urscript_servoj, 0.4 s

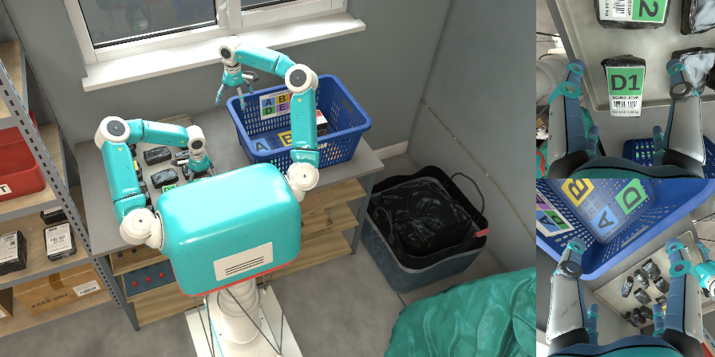R joints 136 50 -114 74 -44 90 121, 509 -194 339, 0 0 -100, -12 99 0, 126, tips 0 -73 123, 72 0 123, 0 72 123, -72 0 123. L joints 119 30 -99 108 -69 63 130, 359 10 113, 0 0 -100, 79 61 0, 126, tips 0 73 123, 73 0 123, 0 -73 123, -73 0 123. Torso joints 335. Base. Camera -848 212 1447, 62 -25 -75, -37 -93 0
servoj([2.3722, 0.8780, -1.9963, 1.2829, -0.7669, 1.5647, 2.1157]) # right
rq_move(0) # right
set_thumb([0.000, -0.073, 0.123]) # right
set_index([0.072, 0.000, 0.123]) # right
set_middle([0.000, 0.072, 0.123]) # right
set_ring([-0.072, 0.000, 0.123]) # right
servoj([2.0684, 0.5268, -1.7278, 1.8804, -1.2042, 1.1040, 2.2742]) # left
rq_move(0) # left
set_thumb([0.000, 0.073, 0.123]) # left
set_index([0.073, 0.000, 0.123]) # left
set_middle([0.000, -0.073, 0.123]) # left
set_ring([-0.073, 0.000, 0.123]) # left
set_torso([0.335])
set_base([0.000, 0.000, 0.0000])

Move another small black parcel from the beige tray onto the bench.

servoj([2.0139, 0.4720, -1.7819, 1.8706, -1.2868, 1.0367, 2.3188]) # left
set_middle([0.000, -0.072, 0.123]) # left
set_base([0.000, 0.000, -0.0004])
